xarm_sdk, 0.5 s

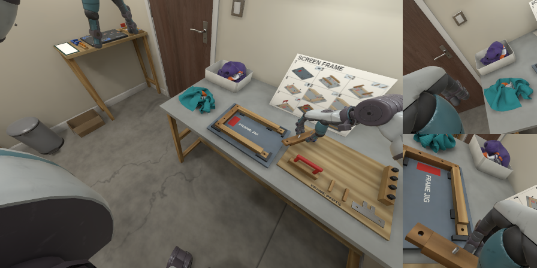R 761 -199 96, -4 -7 -100, 70 71 -8, 24, tips 21 35 153, 29 79 155, 6 80 154. L 541 517 446, 0 0 -100, -100 0 0, 119, tips 21 13 152, 30 -130 154, 6 -130 154. Base. Camera 197 35 601, 55 29 -78, 46 -89 0
right.set_servo_cartesian([761.4, -199.2, 96.2, -175.7, 1.3, 135.2])
right.set_gripper_position(174)
right.move_thumb(21.0, 34.9, 152.8)
right.move_index(29.4, 79.1, 154.6)
right.move_middle(6.3, 80.4, 154.1)
left.set_servo_cartesian([540.7, 516.7, 445.7, -180.0, 0.0, -90.0])
left.set_gripper_position(850)
left.move_thumb(21.4, 13.5, 151.9)
left.move_index(29.9, -129.6, 153.6)
left.move_middle(5.7, -130.1, 154.5)
base.move(0.0, 0.0, 0.0)

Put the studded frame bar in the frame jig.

right.set_servo_cartesian([721.1, -96.1, 73.3, -173.8, -2.4, 164.4])
right.set_gripper_position(68)
right.move_thumb(23.3, 57.3, 146.3)
right.move_index(29.0, 63.2, 149.6)
right.move_middle(6.6, 73.7, 151.8)
left.set_servo_cartesian([540.8, 517.2, 445.5, -179.9, 0.0, -90.0])
base.move(0.0, -0.2, 0.0)
